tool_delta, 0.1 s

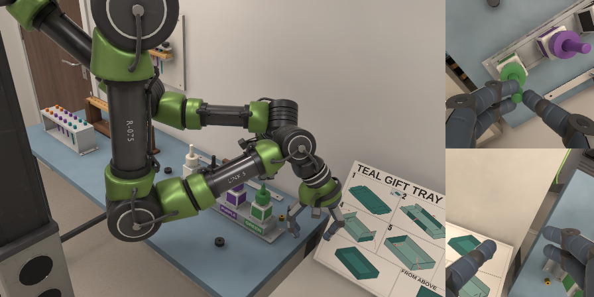R 224 602 658, 0 100 0, -97 0 22, 51, tips 0 -35 146, 12 33 146, -12 34 146. L 134 602 898, -2 100 9, -20 -9 98, 4, tips 0 11 144, 12 -9 146, -12 -10 146. Base. Camera 804, 1 50 86, 100 -3 0

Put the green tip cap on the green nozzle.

R500501500500500500501t500500500i500500500m500501500 L497497504500499500497t500499500i500501500m500502499 B500500500
